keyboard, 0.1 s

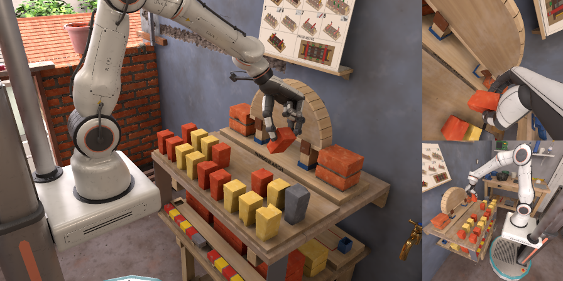R 235 500 996, 6 89 -45, 88 16 45, 50, tips 22 30 176, 33 102 178, 9 101 178, -14 61 79, -31 60 72. Base. Camera 709, 0 46 89, 100 1 0

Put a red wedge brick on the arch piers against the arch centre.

> d17 r5 s6 i2 e1 j1 x15 thumb 1 -1 1 middle 0 1 0
